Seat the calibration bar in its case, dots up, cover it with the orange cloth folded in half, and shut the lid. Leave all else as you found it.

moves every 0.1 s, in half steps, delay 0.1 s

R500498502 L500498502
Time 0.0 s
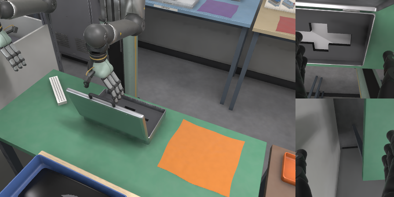C542 R343663489500600500591500458126t500425645i523574647m500574647r477574647e368631572 L454662441500600500410500543126t500576645i523426647m500426647r477426647e482632523

B496503500
B487509500
B479514500
B479515500
B487509500
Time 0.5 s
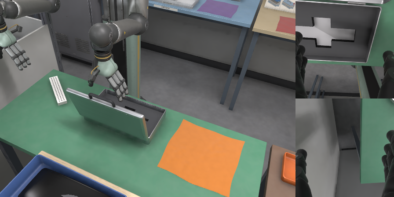C542 R347664492501600500591499457126t500425645i523574647m500574647r477574647e373631575 L458662444500600501410500543126t500576645i523426647m500426647r477426647e487632526

B496506500
B501509500
B502517500
B501525500
B500533500
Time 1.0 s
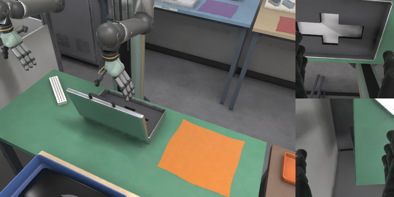C542 R353664492501600500590499457126t500425645i523574647m500574647r477574647e380631575 L464662444500600501410500543126t500576645i523426647m500426647r477426647e493632525

B500540500
B500547500
B500553501
B500558501
B501561500
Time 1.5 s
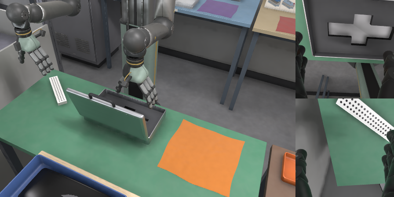C542 R378663481500600500591500458126t500425645i523574647m500574647r477574647e401631565 L489662433500600500410500543126t500576645i523426647m500426647r477426647e514632516

B501565500
B501569501
B500570501
B500571501
B500572500
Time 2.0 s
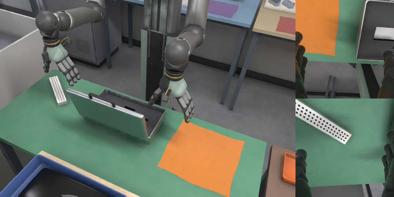C542 R411663465500600500591500458126t500425645i523574647m500574647r477574647e433631550 L522662417500600501410500543126t500576645i523426647m500426647r477426647e546632501

B501568500
B501568501
B500565501
B500560500
B500555500
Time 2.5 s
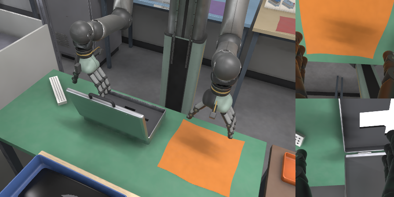C542 R444663449500600500591500458126t500425645i523574647m500574647r477574647e466631533 L556662401500600501410499543126t500576645i523426647m500426647r477426647e580632484

B501552501
B501544501
B500538500
B500531500
B500524500
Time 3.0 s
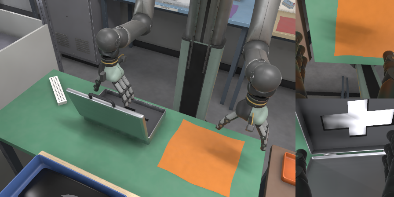C542 R467663438500600500591500458126t500425645i523574647m500574647r477574647e490631522 L578662391500600501410499543126t500576645i523426647m500426647r477426647e603632473

B500516500
B500507500
R496500504
hold
hold
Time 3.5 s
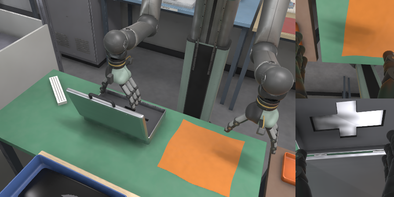C542 R472663436500600500591500458126t500425645i523574647m500574647r477574647e497631519 L583662389500600501409499542126t500576645i523426647m500426647r477426647e610632470

hold
hold
hold
hold
hold
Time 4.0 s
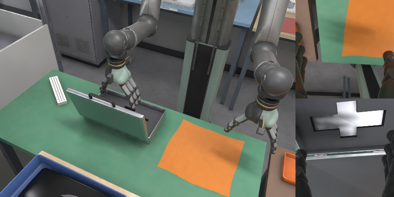C542 R472663436500600500591500458126t500425645i523574647m500574647r477574647e497631519 L583662388500600501409499543126t500576645i523426647m500426647r477426647e610632470

hold
Rr500503499
Rr500512495
Rr500518491
Rr500518490
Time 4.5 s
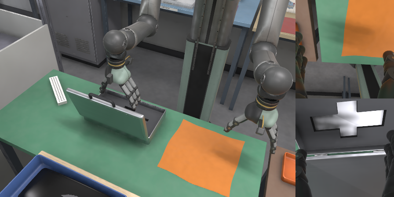C542 R472663436500600500591500458126t500425645i523574647m500574647r477581644e497631519 L583662388500600501409499543126t500576645i523426647m500426647r477426647e610632470

Rr500518487
hold
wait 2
Rr500504496
Li500497499r500497499
Li500489495r500489495
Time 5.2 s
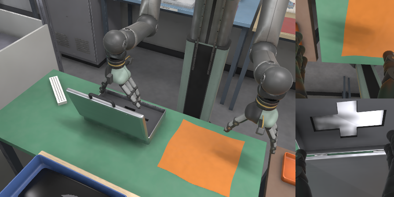C542 R472663436500600500591500458126t500424645i523574647m500574647r477600632e497631519 L583662388500600501409499543126t500576645i523426647m500426647r477426647e610632470

Rr500503498 Li500480489r500480489
Li500481489r500481489
Rr500503497 Li500484489r500484489
Li500489491r500489491
Rr500501499 Li500493494r500493494
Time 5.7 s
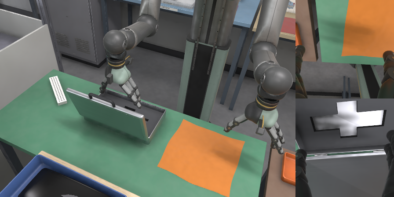C542 R472663436500600500591500458126t500424645i523574647m500574647r477602630e497631519 L583662388500600501409499543126t500576645i523403634m500426647r477403634e610632470

hold
Rt500501500 Lt500499500m500501500
R493498509500496502500t500504500i500496500m500496500 L495502486490504503500t500496500m500504500
R479498519500492504500t500507500i500493500m500493500 L488506465478510508500t500493500m500508500
R458500537498484506500t500509500i500490500m500490500 L483510453471514512500t500490500m500510500
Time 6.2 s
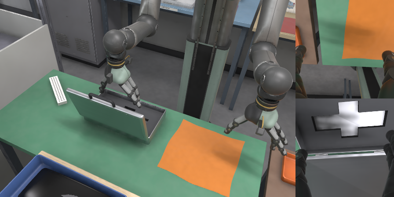C542 R471663436500600500591500459126t500426645i523573647m500573647r477603629e496631519 L583662387499600498410500544126t500574645i523398629m500428647r477398629e610632470

R437502552499476508500t500511500i500490500m500490500 L483510451467514512500t500489500m500510500
R424504561499472510500t500509500i500490500m500490500 L483510453467514512500t500491500m500510500
R416504566499470512500t500508499i500489499m500489499 L483510451469514510500t500492500m500510500
R412504564499468514500t500506499i500489499m500489499 L482512449467512510500t500494500m500511500
R412506558499468514500t500506500i500489500m500489500 L484510449466512508500t500494500m500511500
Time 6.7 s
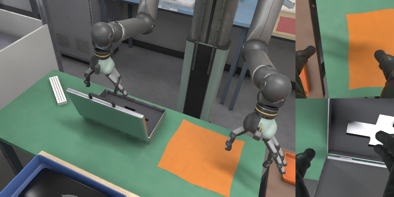C542 R451664452490600497598509483096t500441645i523555647m500555647r477603629e494633530 L577666372485594470417505555097t500560646i523398629m500445647r477398629e603633475

R410510556499468514500t500507500i500490500m500490500 L490508465472536494500t500494499m500511500
R407512553499468514500t500508500i500489500m500489500 L497502484476566474500t500493499m500511500
R407512547499470514500t500509500i500489500m500489500 L502500498477584461500t500492499m500510500
R407514543499470514500t500509499i500495500m500495500 L502498502479588457500t500491500m500505500
R402518539499468514500t500510499i500496500m500496500 L502498502479590457500t500491500m500503500
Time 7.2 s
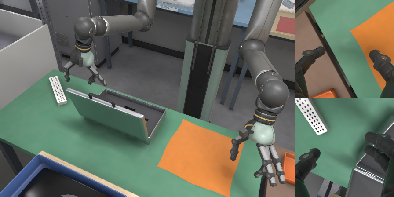C542 R426668465480598492597521512071t500450645i523539646m500539646r477603629e492634537 L575667365480588458459532585072t500550645i523398629m500461647r477398629e601633477

R402520535499468514500t500510500 L502500502481588459500t500491500
R402520531499470514500t500499500 L502500502481588457500t500502500m500503500
R408518528499472512500t500509500i500490499m500490499r500497503 L500498500481588457500t500492499i500503502m500518496r500503502e540494469
R425514523499478510500t500502500i500499500m500499500r500500501 L502498500481590457500t500498500i500499500m500501500r500499500
R453508515499486508500t500505500 L502498500481588459500t500495500m500496500
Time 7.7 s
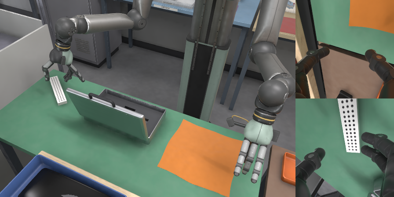C542 R401673473473595485588531537060t500457645i523535646m500535646r477602629e484633538 L575668365480588457541547578059t500544645i523398630m500467646r477398630e611633473

R475504510498492504500r500501499 L502498502481590457500
L502498502481586459500t500498500
L502498500481586459500
L502500500483588457500
L500498502483588457500
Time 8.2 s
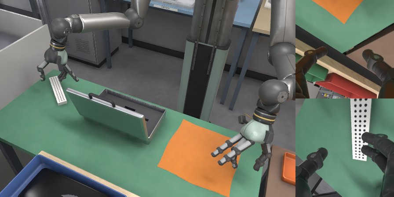C542 R395675475471594482584534543056t500462645i523535646m500535646r477601630e481632538 L575667365480588457597523501058t500539645i523397629m500463646r477397629e625629463

L500498502481588457500
L500500502481588459500
L500498502481588459500e546460463
L502498502481588457500
L500498502481588457500
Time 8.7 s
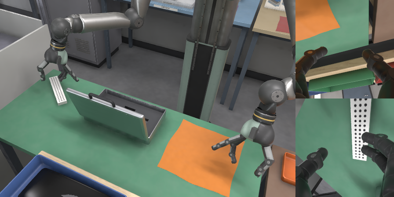C542 R395674475471594482584534542056t500462645i523535646m500535646r477601630e481632538 L575668365480588457565479427058t500539645i523397629m500463646r477397629e641618452

L500498502481588457500
L500498502481588459500e524464470
L502498504481588459500
L500498504481586459500
L502498502486562469500
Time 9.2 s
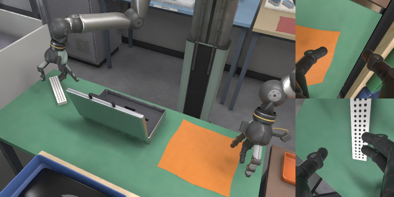C542 R395675475471594483584534542056t500462645i523535646m500535646r477601630e481632538 L575668365480588458488455412058t500539645i523397629m500463646r477397629e650608444

L500498502495526486500
L500498502
hold
hold
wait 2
R502496502 L502496504
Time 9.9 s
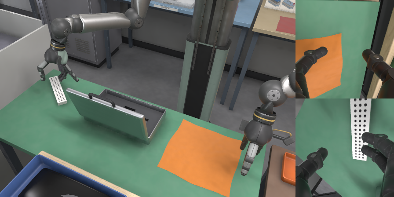C542 R395674475471594483584534542056t500462645i523535646m500535646r477601630e481632538 L575667365480588458458453422058t500539645i523397629m500463646r477397629e651604441

hold
hold
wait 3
Re479494510
Re467490512
R498498504500500500500e465488512
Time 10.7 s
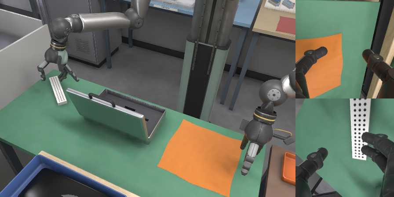C542 R395674474470594483584534542056t500462645i523535646m500535646r477601630e480632539 L575667365480588458458453422058t500539645i523397629m500463646r477397629e651604441

Re465488510
Re461484513
Re457482513
Re453478517
Re449474520
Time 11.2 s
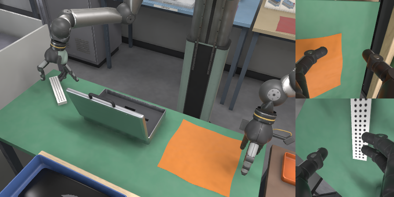C542 R395674475470594483584535542056t500462645i523535646m500535646r477601630e470628544 L575667365480588458458453422058t500539645i523397629m500463646r477397629e651604441

R500498502e448470524 L500498502
Re444466526
R500496502e440460528
Re442456528
Re440448528
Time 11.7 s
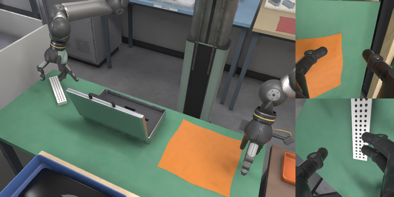C542 R395674475470594483584535543056t500462645i523535646m500535646r477601630e456620551 L575667365480588458458453422058t500539645i523397629m500463646r477397629e651604441

Re442444524
Re443442520
R500496500e447440514
Re451440509
Re456440505
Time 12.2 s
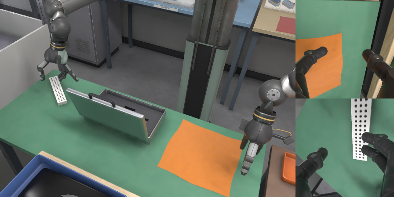C542 R395674475470594483584534543056t500462645i523535646m500535646r477601630e441605558 L575667365480588458458453422058t500539645i523397629m500463646r477397629e651604441

R502496502e460440501
Re464442497
Re469448492
Re473450490
Re481462489
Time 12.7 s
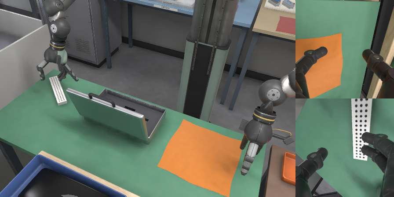C542 R395674475470594483584534543056t500462645i523535646m500535646r477601630e430589559 L575667365480588458458453422058t500539645i523397629m500463646r477397629e651604441

hold
hold
R502498502
hold
hold
R502502502502500498500 L501498508504500500500
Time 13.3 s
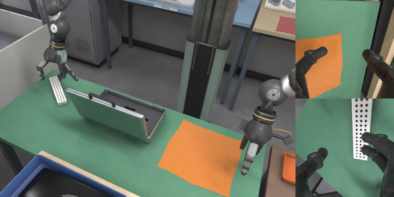C542 R395674475471594483584534543056t500462645i523535646m500535646r477601630e428584558 L575667365480588458458453422058t500539645i523397629m500463646r477397629e651604441

R502506504504500494500 L501496514508500497500
R502512504509500485500 L498494526515500491500
R502516506512500477500 L497494538525500486500
R502520506514500475500 L495494540527500488500e453476455
R503520508514500477500 L491492539527502488500e468446442
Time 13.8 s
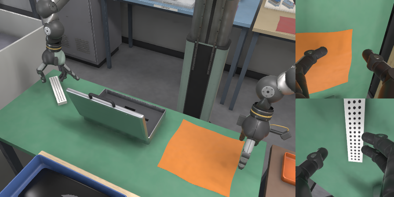C542 R395678476483598490587520545056t500462645i523535646m500535646r477601630e428586553 L574667372486595471456467416058t500539645i523397629m500463646r477397629e645604438

R505518508513498479500 L497492538527502488500e477416431
R505518508514498477500 L501494542529500486500e475400430
R505520510514500475500 L505494544529498486500e466402436
R506516506511500479500 L504494534525498488500e465430456
R504510504507500487500 L504496522518500493500e470460474
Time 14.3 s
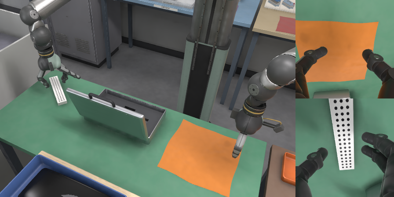C542 R396684478505600502588494546056t500462645i523535646m500535646r477601630e430588535 L573665383497600494453494412058t500539645i523397629m500463646r477397629e639583422

R504502504 L503498514508500495500e481482487
R504496504502500500500
hold
hold
R502504502
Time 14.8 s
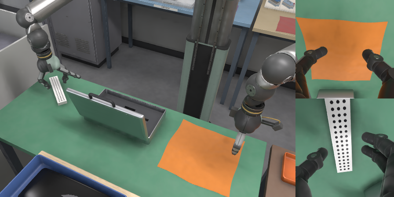C542 R396684478509599505588490546056t500462645i523535646m500535646r477601630e432587528 L573665385500600499453499412058t500539645i523397629m500463646r477397629e636578419

R500512500
R500520500
R500528500
R502530502
R502528502
